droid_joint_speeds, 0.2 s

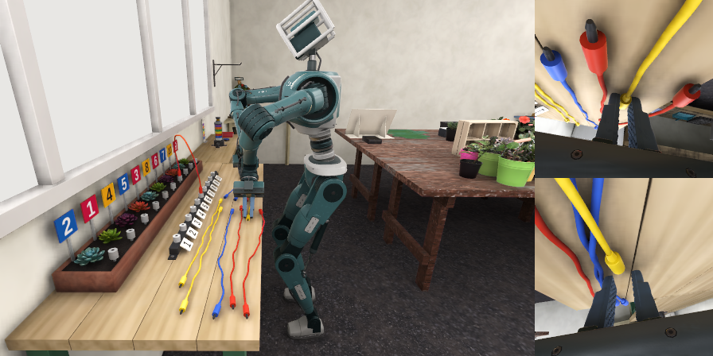R joints 87 0 -133 101 80 -90 5, 336 -131 19, 13 -65 -75, 98 20 0, 20. L joints 78 50 -131 121 49 -98 -3, 283 369 16, 0 70 -71, -100 0 0, 12. Torso joints 431. Base. Camera 235 1273 466, -2 -94 -33, -100 2 1

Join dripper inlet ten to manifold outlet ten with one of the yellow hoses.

[-0.04, -0.10, 0.05, -0.08, 0.05, -0.05, 0.01, 0.82, 0.00, 0.00, 0.00, 0.00, 0.00, 0.00, 0.00, 1.00, 0.000, 0.000, 0.000, 0.00]
